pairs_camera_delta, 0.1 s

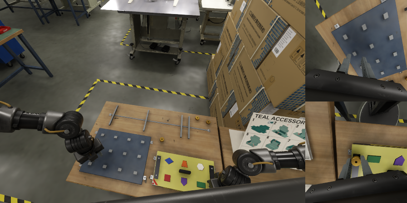R 302 417 652, 1 62 78, -99 10 -8, 27. L -284 281 679, 0 62 78, 76 -51 40, 32. Base. Head -6 52. Camera 817, 0 -62 -78

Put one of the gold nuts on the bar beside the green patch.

R: position x=-1 y=+0 z=+2 rotation rx=+0.0 ry=+14.9 rz=+18.9 grip=+13 | L: position x=+0 y=+0 z=+0 | head pan=+0.1 tilt=+0.0
